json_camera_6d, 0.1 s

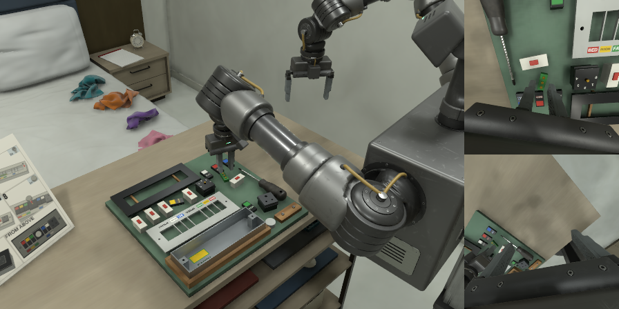R 230 -180 1269, 0 81 58, 99 -7 10, 110. L -21 39 1284, 0 81 59, -92 23 -32, 24. Base. Camera 848, 0 -81 -59
{"right": {"position": [0.230, -0.180, 1.269], "rotation": [-0.118, -0.579, 0.806, 0.993, -0.065, 0.099], "gripper": 0.110}, "left": {"position": [-0.021, 0.039, 1.284], "rotation": [0.394, 0.540, -0.743, -0.919, 0.234, -0.317], "gripper": 0.024}, "base": [0.000, 0.000, 0.000]}

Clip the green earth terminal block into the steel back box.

{"right": {"position": [0.229, -0.180, 1.269], "rotation": [-0.118, -0.579, 0.806, 0.993, -0.065, 0.099], "gripper": 0.110}, "left": {"position": [-0.022, 0.040, 1.285], "rotation": [0.396, 0.540, -0.743, -0.918, 0.235, -0.319], "gripper": 0.024}, "base": [0.000, 0.000, 0.000]}
